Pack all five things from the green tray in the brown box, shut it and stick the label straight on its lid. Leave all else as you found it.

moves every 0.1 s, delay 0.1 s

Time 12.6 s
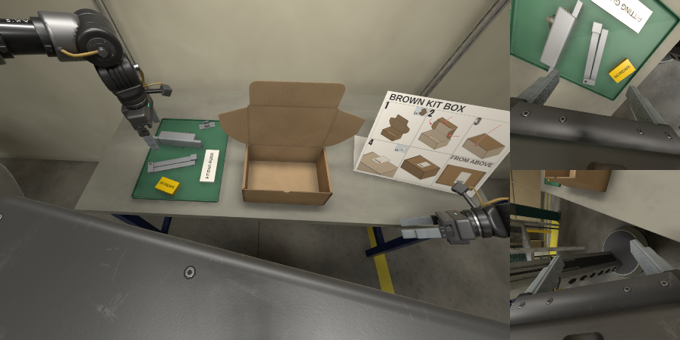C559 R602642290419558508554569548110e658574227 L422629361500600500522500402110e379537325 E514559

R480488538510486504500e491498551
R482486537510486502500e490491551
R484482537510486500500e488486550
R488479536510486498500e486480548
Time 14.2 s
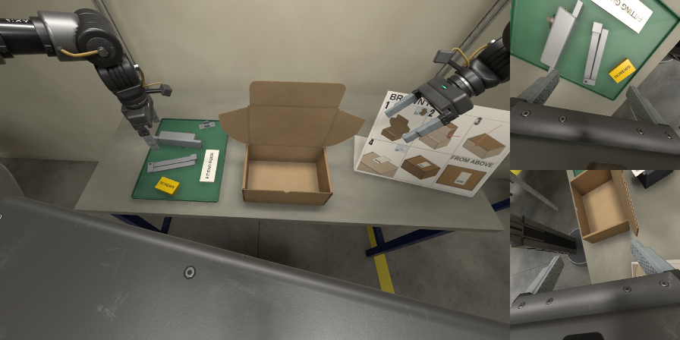C559 R594598344437577488510523597110e631529288 L422629361500600500522500402110e380537324 E514559

R509463514508497492500
R508464512507497492500
R508467511506497493500
R506469509506498494500
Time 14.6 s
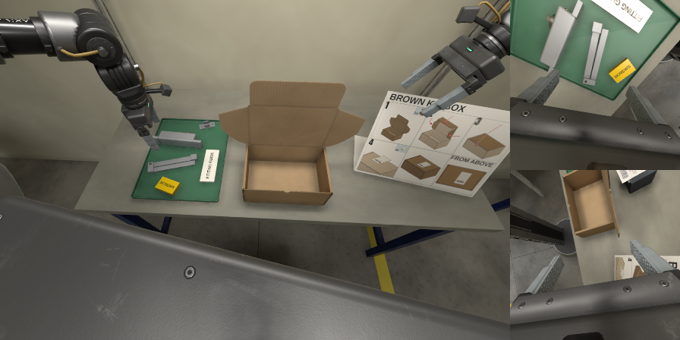C559 R598584350446584494508512599110e623515289 L422629361500600500522500402110e380537325 E514559

R505473507505499494500
R505477505504499495500
R504481504503499496500
R503486503503499497500
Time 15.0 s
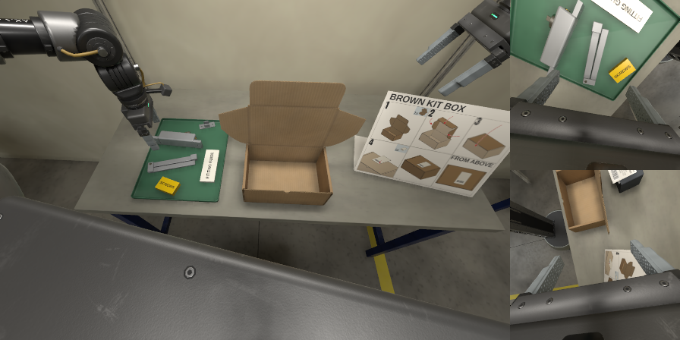C559 R601570354455589500506503600110e617506288 L422629361500600500522500402110e380537325 E514559

R502490502
R501495500501500499500
R501498500
hold
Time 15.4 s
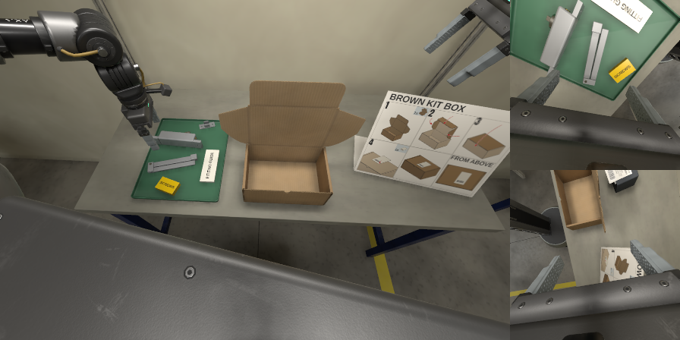C559 R601566354458591502505500600110e615503288 L422629361500600500522500402110e380537325 E514559

hold
R490520510500500500460 L497517500500500500462
R481539520500500500460 L495533500
R477549526500500500460 L495542500
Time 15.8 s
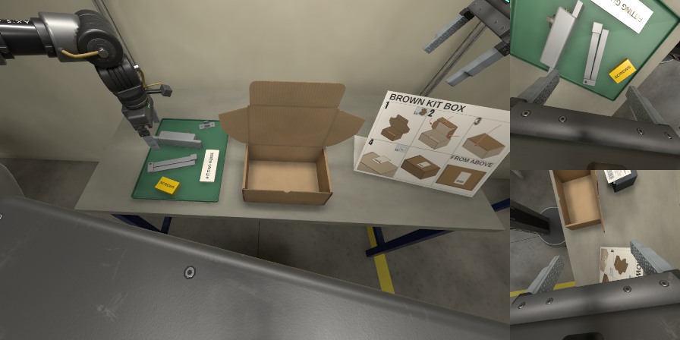C559 R600569356458591502505500600109e615505290 L422631362500600500522500402108e380538325 E514559

R477547527500500500466 L498542502
R477547525 L499541500
R479543522 L500538499e508518507
R487528513 L500523498
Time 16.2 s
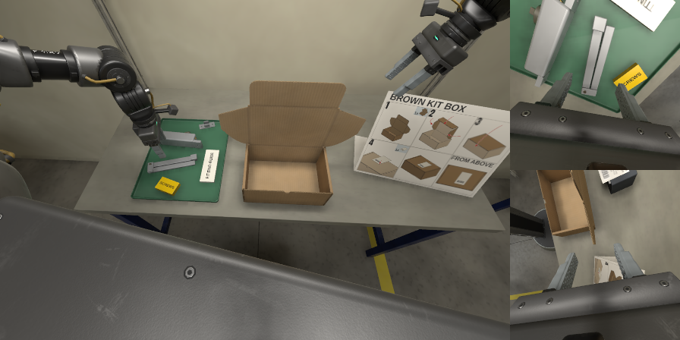C559 R592586365458591501505501600061e611519299 L420647361500600500522500402072e381547327 E514559

L500507499
hold
hold
hold
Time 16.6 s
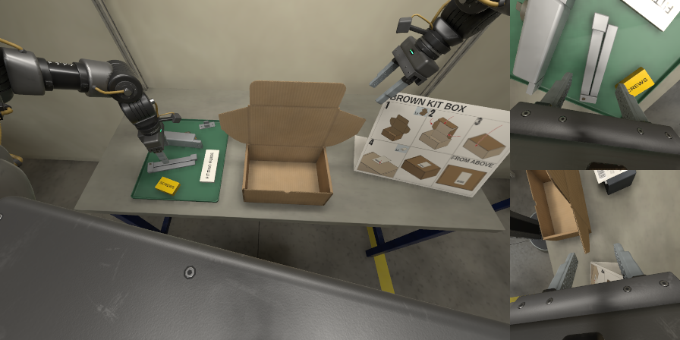C559 R587596370458591502505500600061e608524303 L420655361500600500522500402072e383550328 E514559

L500517501
L499533501e504526502
L499537500
R499500500 L499533500
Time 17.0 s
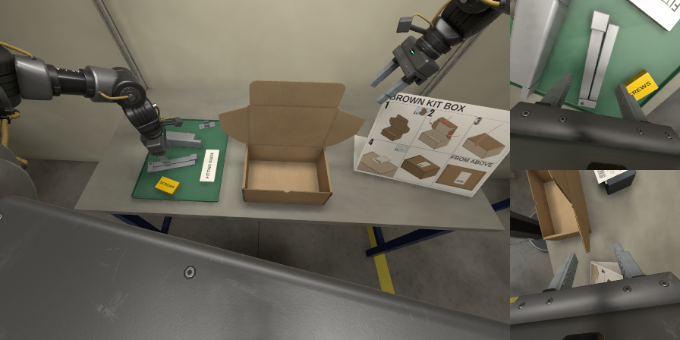C559 R587596370458591502505500600061e608524303 L420661362500600500522500402072e384555329 E514559

L500525500
L500518499500500500460
L501509500500500500460
L500503500500500500460
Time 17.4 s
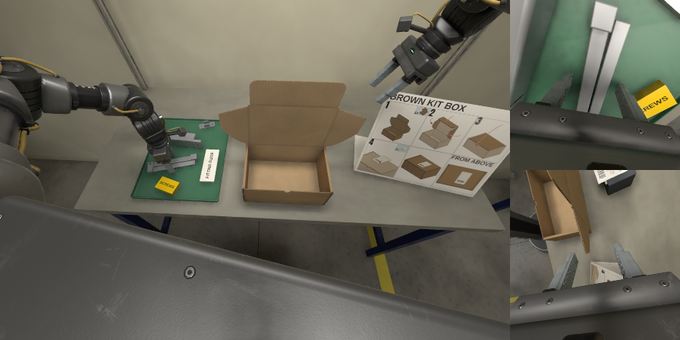C559 R587596370458591502505500600061e608524303 L420672361500600500522500402072e387562330 E514559

L500500500
L500500499500500500460
L500500500501500500460
L500500500500500500490
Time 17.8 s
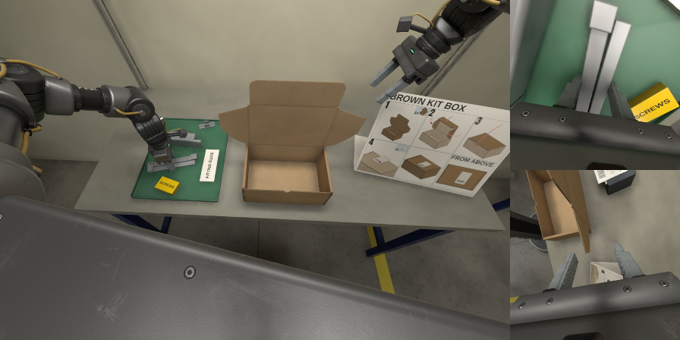C559 R587596370458591502505500600061e608524303 L420673361500600500522500402045e387563330 E514559

L500500500500500500490
L500500500500500500490
hold
hold
L500486500
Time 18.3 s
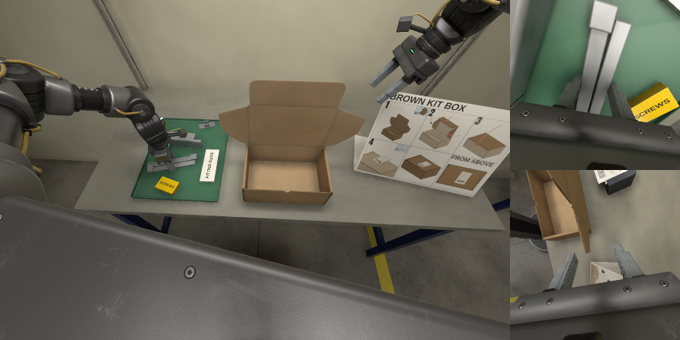C559 R587596370458591502505500600061e608524303 L420673361500600500522500402045e387563330 E514559

L500471500
L501455501
L503446498e488469493
Re501499500 L513445496500501500500e494469497
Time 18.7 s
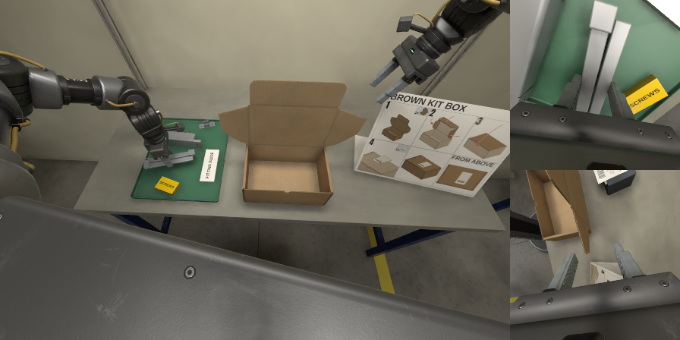C559 R587596370458591502505500600061e608524302 L420663361500600500522500402045e384557328 E514559

Re500499500 L525452492500502500500e502474502
Re500501500 L538468488500504500500e514484510
L548482485500505500500e523491516
Re500500500 L553492483500505500500e531496521
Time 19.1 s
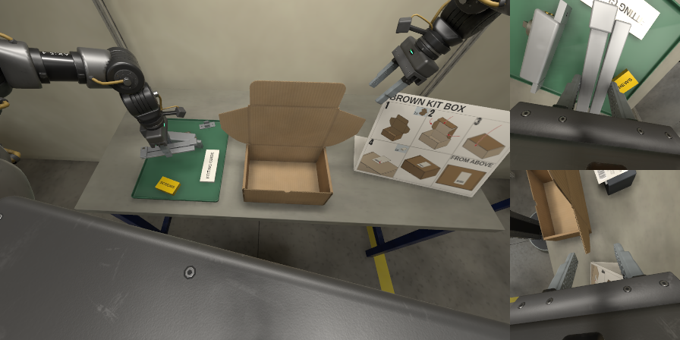C559 R587596370458591502505500600061e608524303 L429645358500600500519500402045e384547329 E514559

Re500499500 L554495482500505500500e536499521
Re500499500 L554496482500506499500e539500521
Re500501500 L553496483500505499500e542500520
L553496484500505500500e547498519
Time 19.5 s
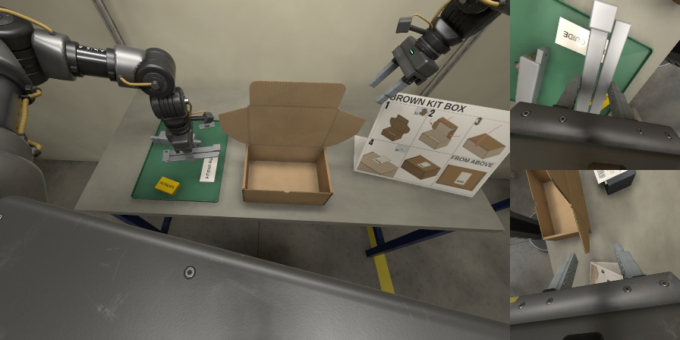C559 R587596370458591502505500600061e608524303 L452643351500600500511500401045e399547338 E514559

Re501499499 L555497486500505500500e551500517
L556497488500504500500e551500515
L554498489499504500500e551501511
Re500501500 L556496491500504499500e553501508
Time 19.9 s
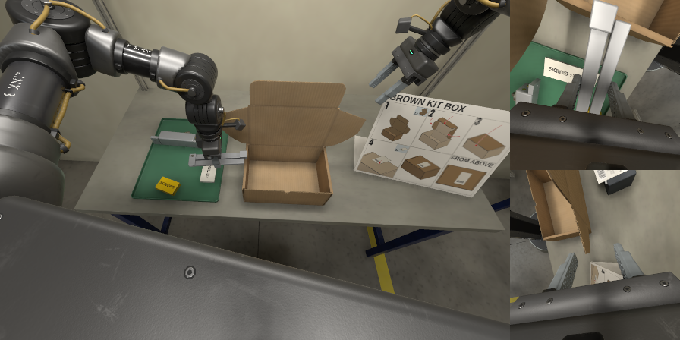C559 R587596370458591502505500600061e608524303 L474643345499600500505500400045e420547345 E514559

L555497493500503499500e553500504
L556497494500503500500
L555498496500503500500
L556498496
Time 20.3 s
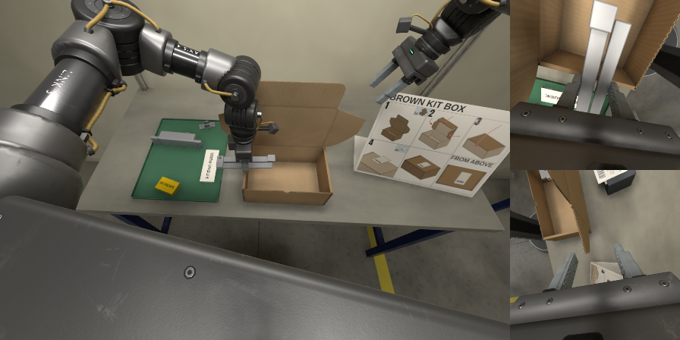C559 R587596370458591502505500600061e608524303 L495642342500600499501499400045e443548347 E514559

L555498497501502499500
L555498497501503499500
L551498497
L532498498500501500500
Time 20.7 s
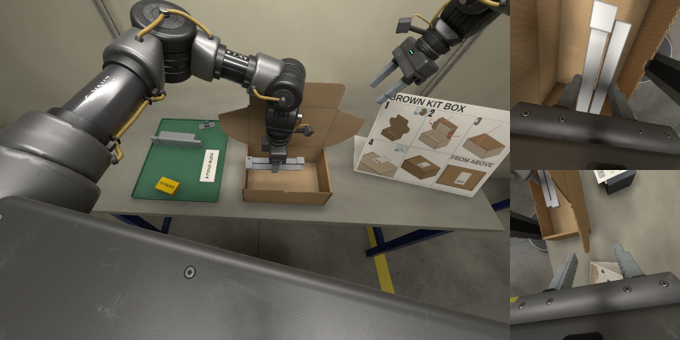C559 R587596370458591502505500600061e608524303 L521642341500600500496500400045e465550344 E514559

L511498500
hold
hold
hold
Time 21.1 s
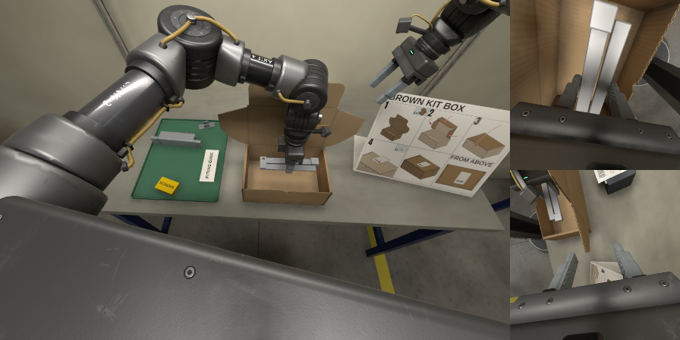C559 R587596370458591502505500600061e607524303 L530642340500600500495500400045e473550341 E514559

hold
L499514491500501500500e501507500
L497531484e502521499
L497542487e503530497
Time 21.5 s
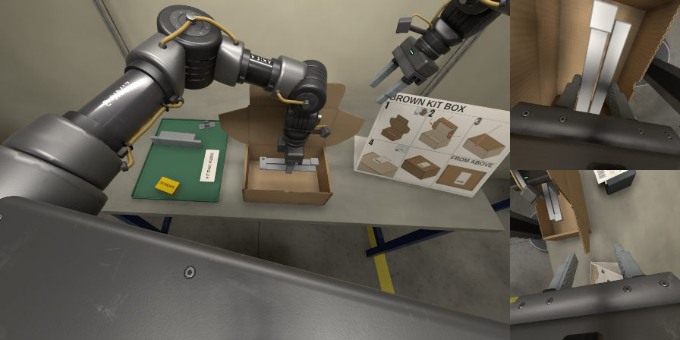C559 R587596370458591502505500600061e608524303 L529644339500600500495500400045e474551341 E514559

L498544495e506531495
L499545499e505531494
L500541499e506529493
L500531499e504522494
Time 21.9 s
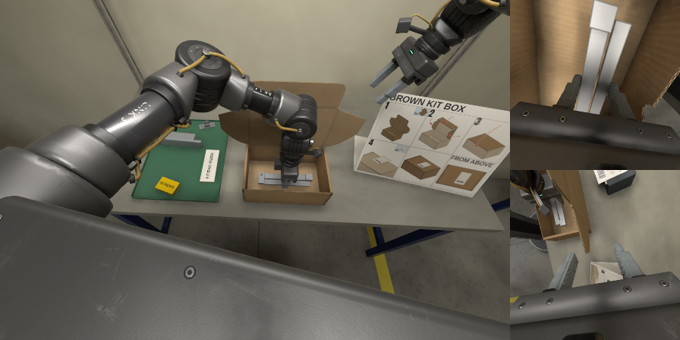C559 R587596370458591502505500600061e608524303 L529663336500600499495499400045e476564339 E514559

L500521500501500500512e503514495
L500510499e503506497
hold
hold
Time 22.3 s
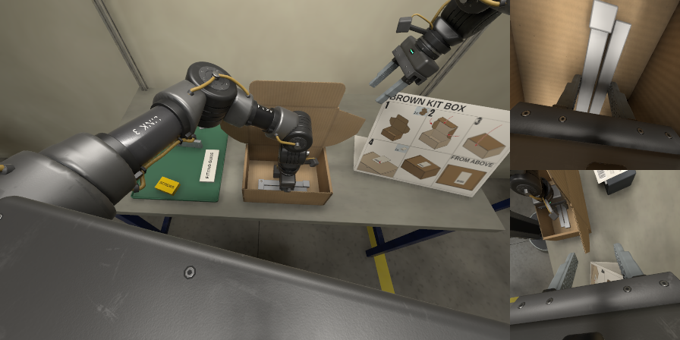C559 R587596370458591502505500600061e608524303 L529674336500600500494500400048e478571337 E514559

hold
hold
L500476501
L499452502
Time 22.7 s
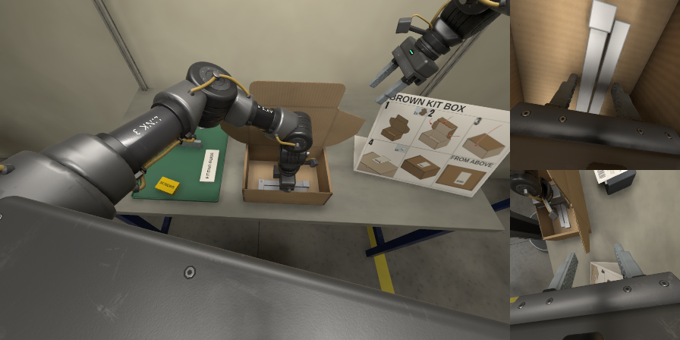C559 R587596370458591502505500600061e608524303 L529674336500600500494500400057e478571337 E514559

L499441503
L497443502500500500518
L486449503e482462510
L472459503e472461510
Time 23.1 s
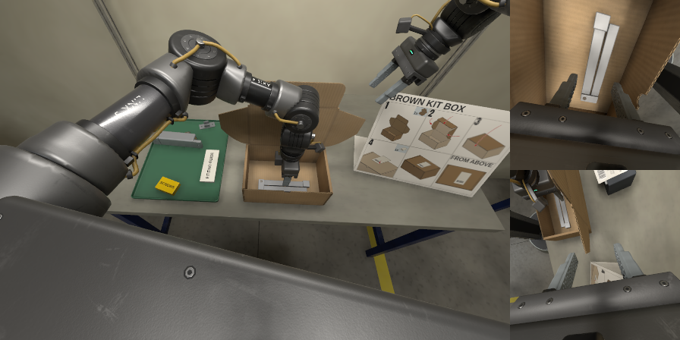C559 R587596370458591502505500600061e608524303 L528652337500600500495500400057e474557341 E514559

L456476504499501500500e460467511
L445491504e450482511
L440499503e446493509
L440500503e444497506
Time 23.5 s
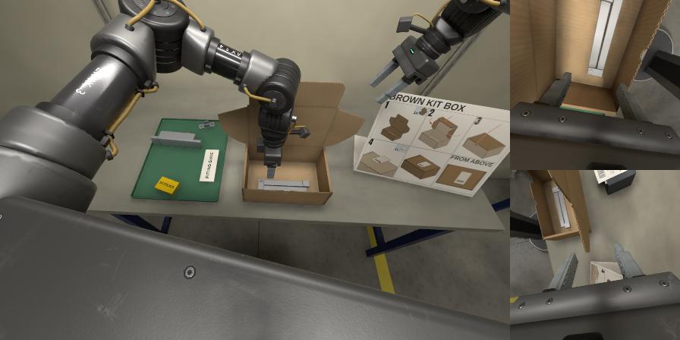C559 R587596370458591502505500600061e607524303 L512641339501600500494500400075e457544346 E514559

L442500504e446497502
L442500505500501501500e444498499
L443499508e443502495
L443500512e441501492
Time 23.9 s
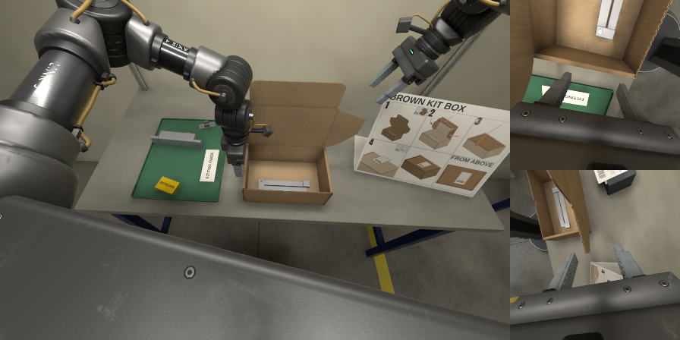C559 R587596370458591502505500600061e608524303 L490641340501600500493500400075e434543347 E514559

L444500517
L446500522500501500500
L450501527
L453500532500501501500
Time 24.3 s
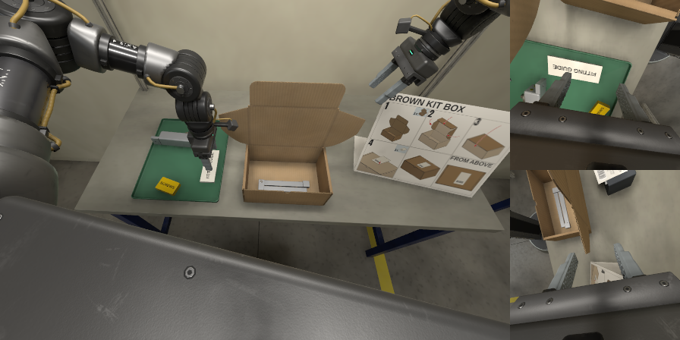C559 R587596370458591502505500600061e608525303 L464641348501600500492500400075e410544342 E514559

L456499536500501501500
L459499539500501500500e483496491
L461500543500501500500
L463500544
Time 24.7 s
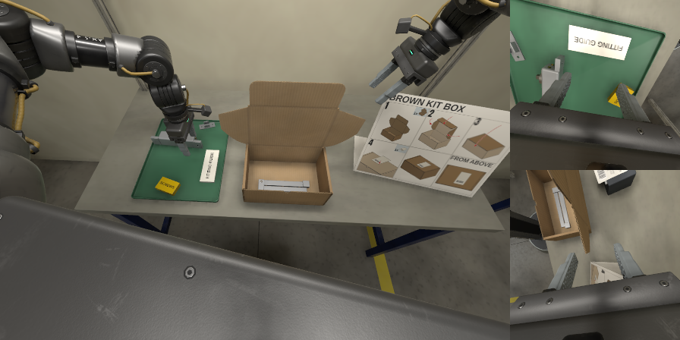C559 R587596370458591502505500600061e608524303 L444641363500600499490499400075e397543337 E514559

L463502545501501500500
L464506543501502500500
L470519537
L477530528
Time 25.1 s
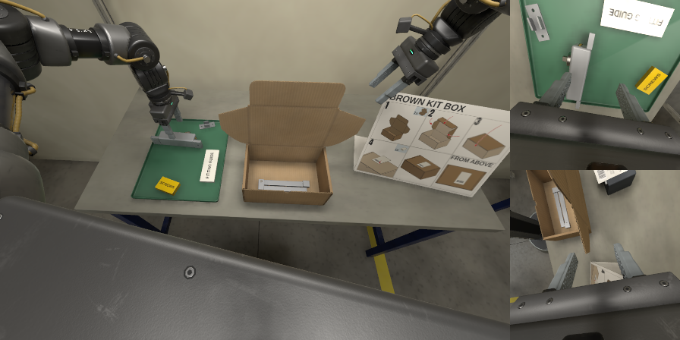C559 R587596370458591502505500600061e608524303 L429642381501600499488500401075e397544337 E514559

L487524516
L496510506501500501500
hold
hold
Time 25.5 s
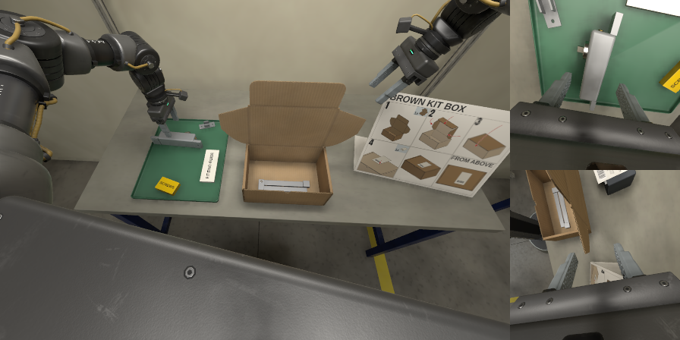C559 R587596370458591502505500600061e608524302 L422651389501600500488500401075e402551339 E514559

hold
hold
L499516501
L498532501
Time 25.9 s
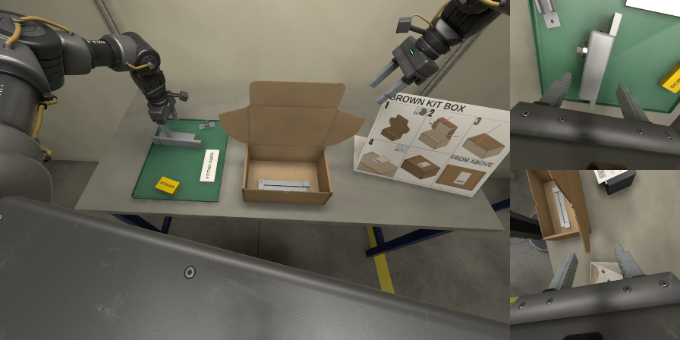C559 R587596370458591502505500600061e608524303 L422651389500600500488500401075e402551339 E514559

L498537500
L499532500
L500525500
L500518500500500500460
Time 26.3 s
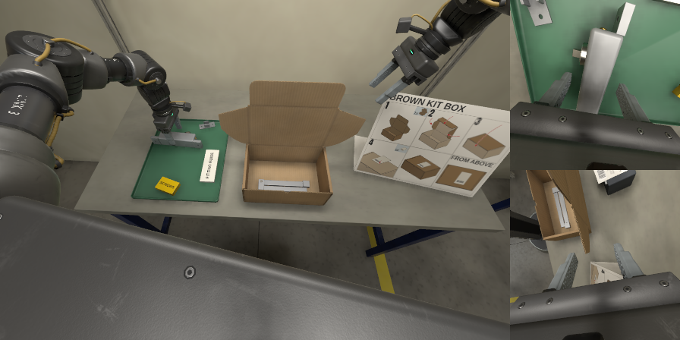C559 R587596370458591502505500600061e608524303 L422664389500600500488500401075e405560340 E514559

L500509499500500500460
L500504500500500500460
L500501500500500500460
L500500500500500500460
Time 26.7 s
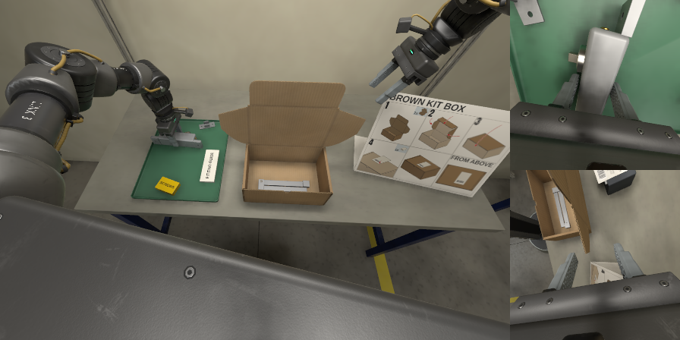C559 R587596370458591502505500600061e608524303 L421669390500600500488500401045e407564341 E514559

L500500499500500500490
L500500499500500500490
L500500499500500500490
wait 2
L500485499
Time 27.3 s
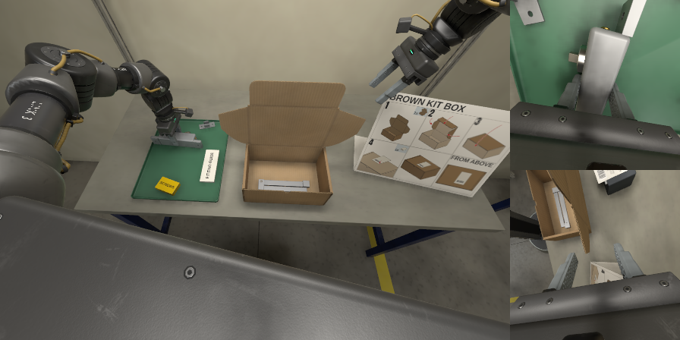C559 R587596370458591502505500600061e608524303 L421669389500600500488500401044e407564340 E514559

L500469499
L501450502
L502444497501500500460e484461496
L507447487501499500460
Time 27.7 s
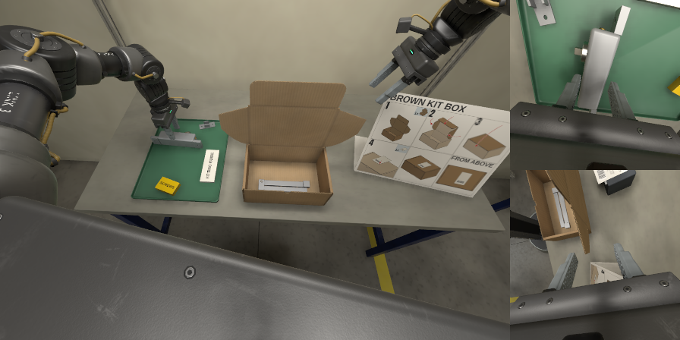C559 R587596370458591502505500600061e608524303 L422655389500600500488500401046e403556340 E514559

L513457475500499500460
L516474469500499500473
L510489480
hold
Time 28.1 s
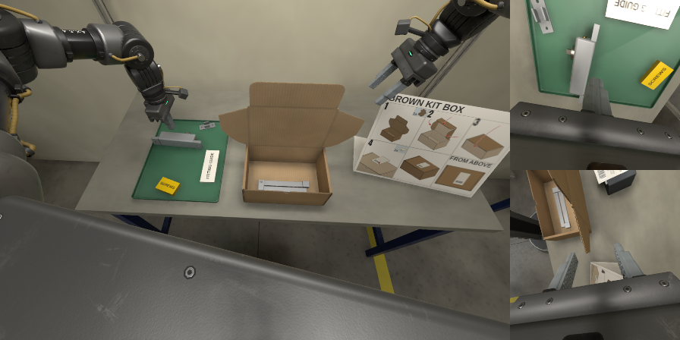C559 R587597370458591502505500600061e608525303 L426641381500600501489501401000e394545336 E514559

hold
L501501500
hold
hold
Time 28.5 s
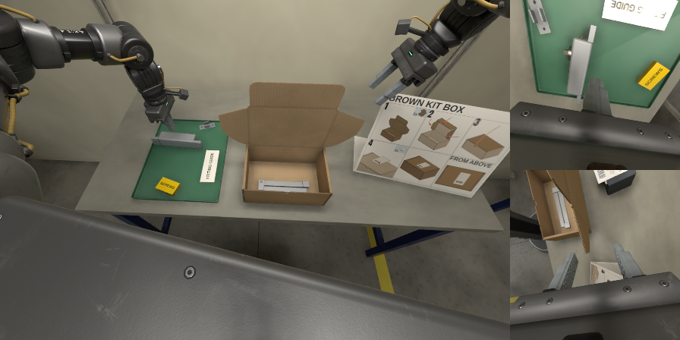C559 R587597370458591502505500600061e608525303 L427641379500600501489501401000e393545335 E514559

L497505504500500500540
L494510510500500500540
L493512512500501500540
L493512513500501500540
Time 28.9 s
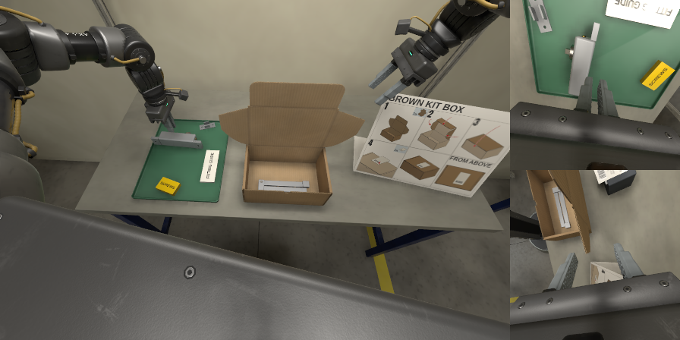C559 R587597370458591502505500600061e608525303 L425644382500600501489501401018e394546336 E514559

L493512512500500500540
L493512511500500500536
L493512511
L493511511500501500500
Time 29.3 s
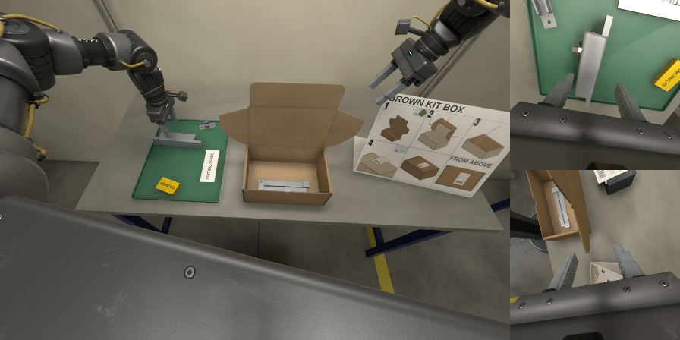C559 R587597370458591502505500600061e608525303 L423648386500600500489500401068e398550338 E514559

L496506508
hold
hold
hold
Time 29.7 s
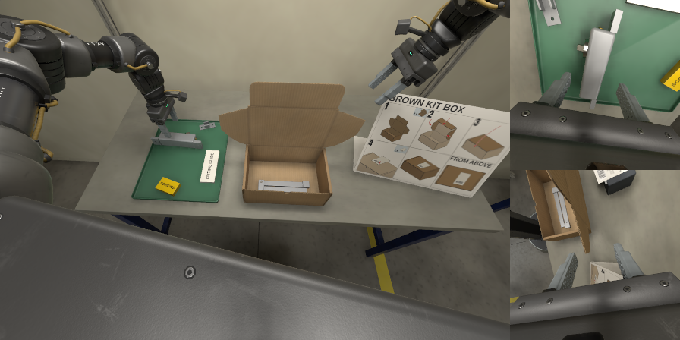C559 R587597370458591502505500600061e608525303 L421651389500600500488500401076e401552339 E514559

hold
hold
L500518500
L500535501
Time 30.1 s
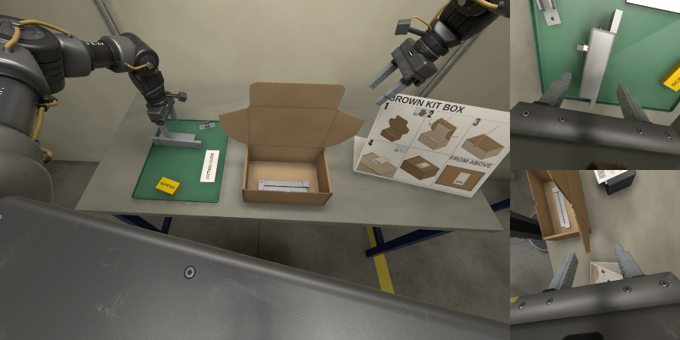C559 R587597370458591502505500600061e608525303 L421652389500600500488500401076e401552339 E514559

L500541500
L500535501500499500500
L500527500
L500519499501500500460
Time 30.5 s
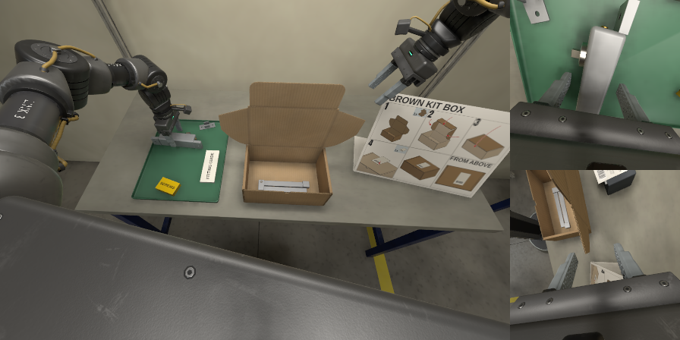C559 R587597370458591502505500600061e608525303 L421668389500600499488499401076e405562340 E514559

L500510500501500500460
L500504500500500500460
L501501500500500500460
L500500500500500500460
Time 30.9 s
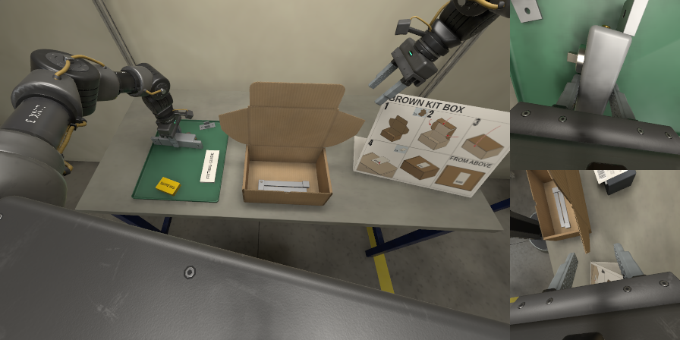C559 R587597370458591502505500600061e608525303 L421671390500600500488500401046e407567340 E514559

L500500500500500500490
L500500500500500500490
L500500500500500500490
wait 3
L500496500
L500492499
L500485500
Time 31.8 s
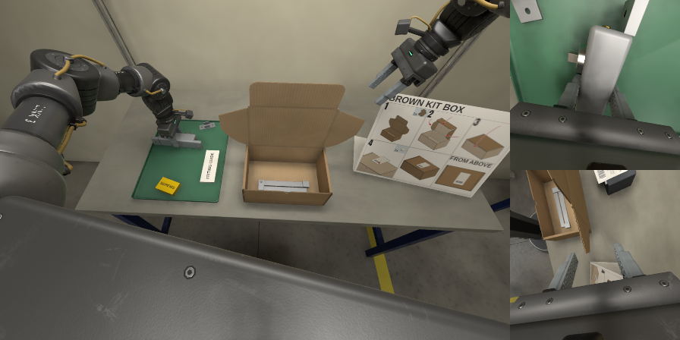C559 R587597370458591502505500600061e608525303 L421671389500600500488500401044e407566340 E514559

L501478500
L501475499
L501473499e493479499
L501481499
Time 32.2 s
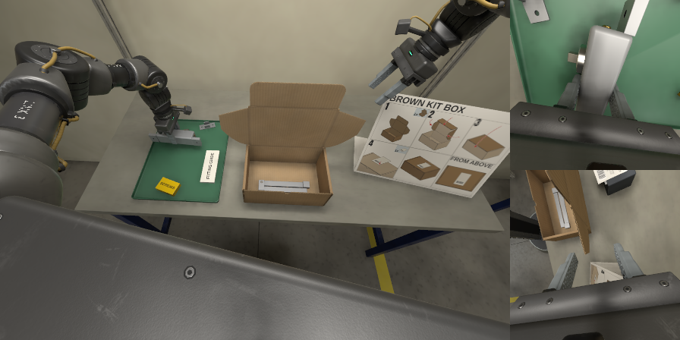C559 R587597370458591502505500600061e608525302 L421667389500600500488500401044e405562339 E514559

hold
hold
hold
hold
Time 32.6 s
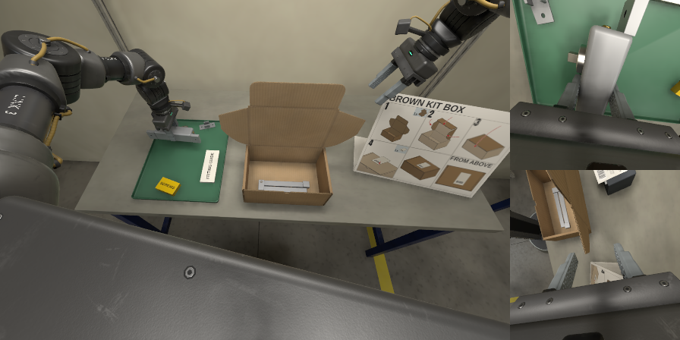C559 R587597370458591502505500600061e608525302 L421662389500600500488500401044e404558339 E514559

hold
L501494498
L501494498
hold
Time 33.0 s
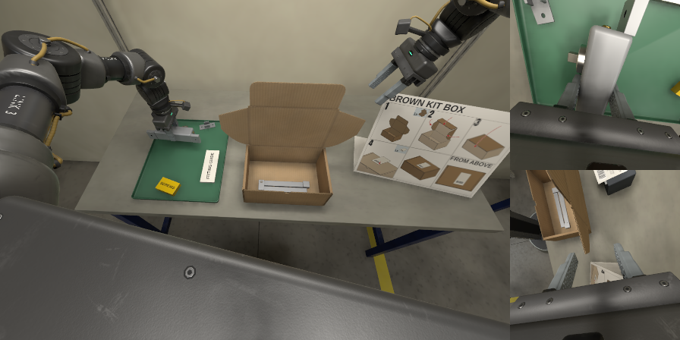C559 R587597370458591502505500600061e608525302 L421662389500600500488500401044e404558340 E514559

hold
L501481499
L501464497
L505451491
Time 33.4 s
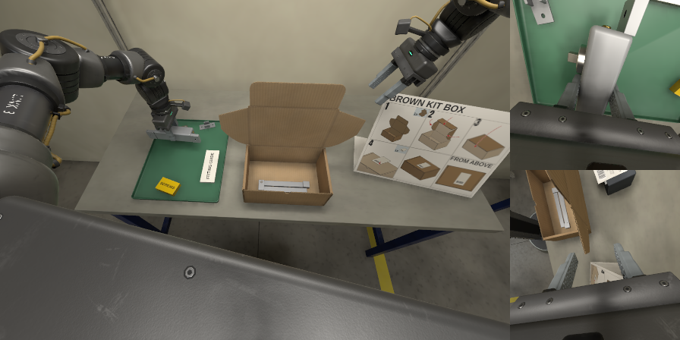C559 R587597370458591502505500600061e608525302 L421660389500600500488500401044e403557339 E514559

L510452481501499500500
L518463467
L524479454501499500500
L528490449501498500500e484491490
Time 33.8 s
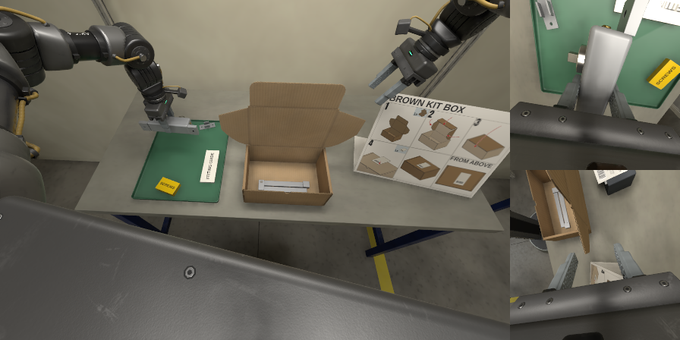C559 R587597370458591502505500600061e608525303 L425642382500600501490501401044e394546335 E514559

L530493450
L536494454500499499500
L543495457500499499500
L549495465500499499500
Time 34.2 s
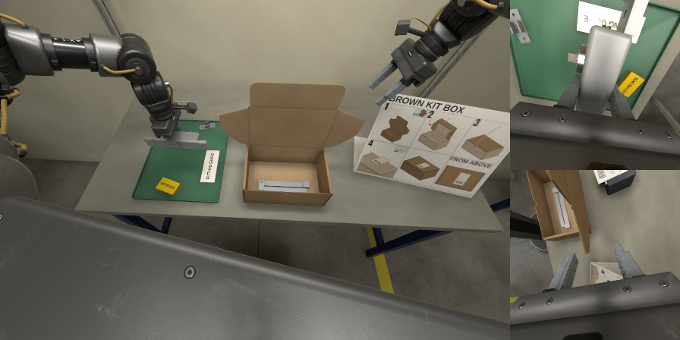C559 R587597370458591502505500600061e608525303 L438640362500600503492503400044e390545333 E514559

L554496472500499500500e538497520
L557496481
L558496487500500500500
L559496491
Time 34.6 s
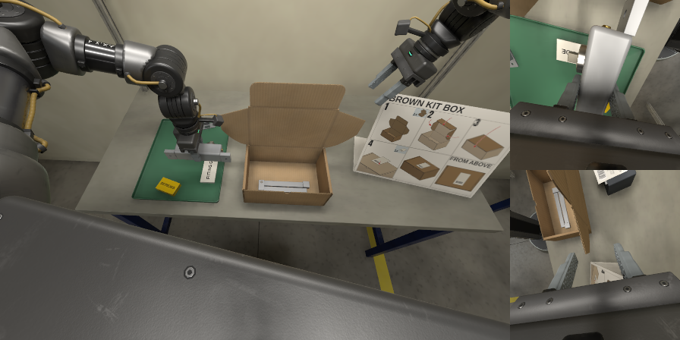C559 R587597370458591502505500600061e608525303 L459640350500600504494504400044e405545340 E514559

L559497494
L559496496501500499500e556498510
L558496496e557497506
L559496496
